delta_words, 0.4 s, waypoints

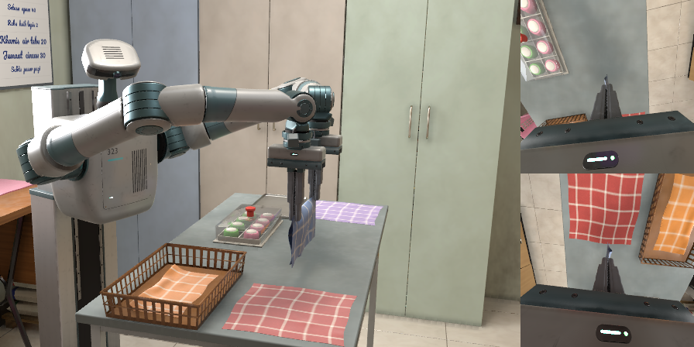R 90 391 1354, 1 100 1, -95 0 31, 2. L 154 390 1548, -1 100 -2, 95 0 -31, 2. Base. Camera 569, 0 21 98, 100 -2 0

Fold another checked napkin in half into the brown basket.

R left 45 up 22 near 39 ccw 1 open 1 L left 48 up 22 near 38 ccw 1 open 1 B500500500
